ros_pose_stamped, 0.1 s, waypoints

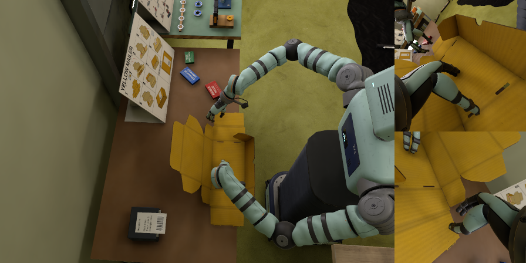R 550 -236 856, 0 3 -100, 87 49 1, 30, tips 13 18 104, 18 60 105, 3 61 106. L 514 32 844, 2 18 -98, 2 98 18, 81, tips 13 11 103, 18 -89 104, 4 -90 105. Base. Camera 556 455 2183, 5 -42 -90, -100 -4 -4
right_pose: {position: {x: 0.5497, y: -0.2363, z: 0.8563}, orientation: {x: -0.506, y: -0.862, z: -0.012, w: 0.007}}
right_gripper: {position: 0.0296}
right_thumb: {thumb_x: 0.0128, thumb_y: 0.0183, thumb_z: 0.1044}
right_index: {index_x: 0.0176, index_y: 0.0602, index_z: 0.1051}
right_middle: {middle_x: 0.0033, middle_y: 0.0608, middle_z: 0.1055}
left_pose: {position: {x: 0.5140, y: 0.0321, z: 0.8437}, orientation: {x: 0.013, y: 0.996, z: 0.090, w: 0.009}}
left_gripper: {position: 0.0806}
left_thumb: {thumb_x: 0.0130, thumb_y: 0.0106, thumb_z: 0.1032}
left_index: {index_x: 0.0178, index_y: -0.0887, index_z: 0.1040}
left_middle: {middle_x: 0.0036, middle_y: -0.0896, middle_z: 0.1054}
base: {forward: 0.0000, left: 0.0000, turn_left: 0.000}

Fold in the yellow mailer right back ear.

right_pose: {position: {x: 0.5590, y: -0.2354, z: 0.8535}, orientation: {x: -0.517, y: -0.855, z: 0.024, w: 0.026}}
right_gripper: {position: 0.0298}
right_thumb: {thumb_x: 0.0132, thumb_y: 0.0178, thumb_z: 0.1042}
right_index: {index_x: 0.0175, index_y: 0.0603, index_z: 0.1051}
right_middle: {middle_x: 0.0033, middle_y: 0.0609, middle_z: 0.1059}
left_pose: {position: {x: 0.5123, y: 0.0324, z: 0.8351}, orientation: {x: 0.014, y: 0.994, z: 0.107, w: 0.005}}
left_thumb: {thumb_x: 0.0132, thumb_y: 0.0104, thumb_z: 0.1032}
left_index: {index_x: 0.0178, index_y: -0.0890, index_z: 0.1043}
left_middle: {middle_x: 0.0054, middle_y: -0.0983, middle_z: 0.1041}
base: {forward: 0.0000, left: 0.0009, turn_left: 0.000}
